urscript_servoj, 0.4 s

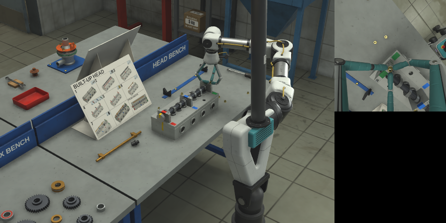R joints 120 64 -113 91 101 -89 -85, 600 -476 120, -1 0 -100, -34 94 1, 16, tips 0 -14 167, 12 7 168, -12 7 167. Torso joints 277. Base. Camera -750 1268 1388, 58 -61 -54, -73 -69 -2
servoj([2.0925, 1.1084, -1.9668, 1.5845, 1.7552, -1.5600, -1.4818])
rq_move(232)
set_thumb([0.000, -0.014, 0.167])
set_index([0.012, 0.007, 0.168])
set_middle([-0.012, 0.007, 0.167])
set_torso([0.277])
set_base([0.000, 0.000, 0.0000])

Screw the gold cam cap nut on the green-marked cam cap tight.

servoj([2.0605, 1.1093, -1.9289, 1.5822, 1.7392, -1.5748, -2.2882])
rq_move(247)
set_thumb([0.000, -0.009, 0.167])
set_index([0.007, 0.005, 0.168])
set_middle([-0.008, 0.004, 0.167])
set_torso([0.279])
set_base([0.000, 0.000, 0.0001])
